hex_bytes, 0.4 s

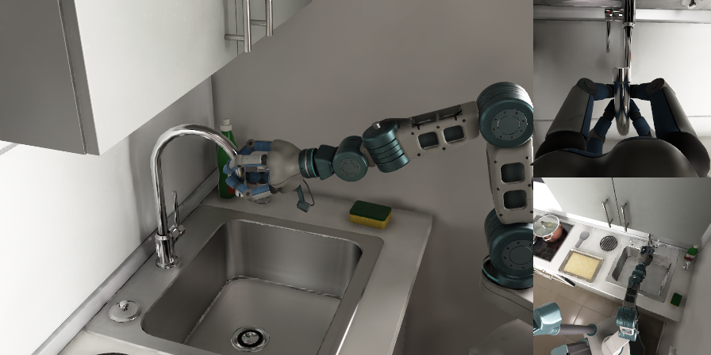R -85 632 1206, -92 25 31, -40 -68 -61, 16, tips 0 -19 156, 18 0 155, 0 16 155, -17 0 155. Camera 1790, -1 47 88, 100 2 0

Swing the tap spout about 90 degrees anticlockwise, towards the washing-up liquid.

4F958F9606BC93F775FFF8008217F67CC8007EB7F37C57DF84180D7E9
